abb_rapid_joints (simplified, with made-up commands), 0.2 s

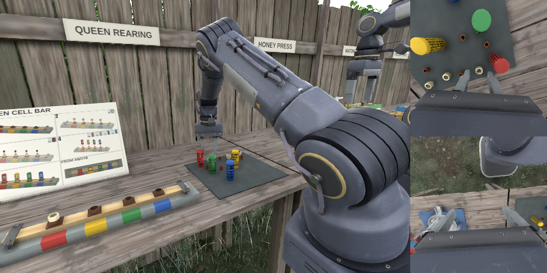R joints 18 -16 17 116 -16 80 1, 279 -281 265, 0 0 -100, 0 100 0, 110. L joints -5 56 6 67 -28 63 -3, 597 138 49, -1 0 -100, 42 91 0, 40. Torso joints 523. Base. Camera -71 500 339, 85 -44 -28, -47 -88 -3
T_ROB_R: MoveAbsJ [18.0,-16.1,16.5,115.7,-15.8,79.5,0.9], v10, fine, tool0;
T_ROB_R: g_MoveTo 110.0;
T_ROB_L: MoveAbsJ [-4.9,56.1,5.5,67.2,-27.8,63.0,-2.7], v10, fine, tool0;
T_ROB_L: g_MoveTo 40.3;
Set_torso [523.4];
Set_base [0.0,0.0,0.0];

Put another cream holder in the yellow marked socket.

T_ROB_L: MoveAbsJ [-4.4,57.4,5.2,67.4,-28.0,61.3,-2.7], v80, fine, tool0;
Set_base [-0.1,0.0,0.0];
